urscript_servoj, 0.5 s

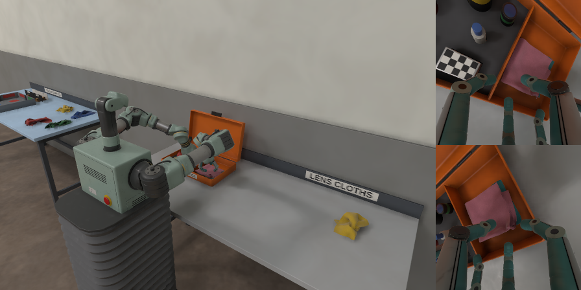R joints 99 11 -118 83 -118 63 33, 630 -21 93, 40 8 -91, -79 -47 -39, 49, tips 0 -33 147, 28 16 146, -28 16 146. L joints 98 23 -115 89 -122 64 25, 632 100 93, 40 -9 -91, 77 -50 39, 49, tips 0 33 146, 28 -16 147, -28 -16 147. Torso joints 369. Base. Camera -561 -948 966, 73 53 -43, 59 -80 1
servoj([1.7363, 0.1993, -2.0561, 1.4482, -2.0672, 1.1074, 0.5701]) # right
rq_move(167) # right
set_thumb([0.000, -0.033, 0.147]) # right
set_index([0.028, 0.016, 0.146]) # right
set_middle([-0.028, 0.016, 0.146]) # right
servoj([1.7129, 0.4095, -2.0069, 1.5548, -2.1320, 1.1187, 0.4346]) # left
rq_move(167) # left
set_thumb([0.000, 0.033, 0.146]) # left
set_index([0.028, -0.016, 0.147]) # left
set_middle([-0.028, -0.016, 0.147]) # left
set_torso([0.369])
set_base([0.000, 0.000, 0.0000])

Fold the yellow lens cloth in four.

servoj([1.8166, 0.2253, -2.0357, 1.3884, -1.8328, 1.2650, 0.2855]) # right
rq_move(165) # right
set_index([0.029, 0.017, 0.146]) # right
set_middle([-0.028, 0.017, 0.146]) # right
servoj([1.7999, 0.3974, -2.0016, 1.4684, -1.8925, 1.2834, 0.1734]) # left
rq_move(165) # left
set_index([0.029, -0.017, 0.147]) # left
set_middle([-0.029, -0.016, 0.147]) # left
set_base([0.000, 0.000, -0.0001])
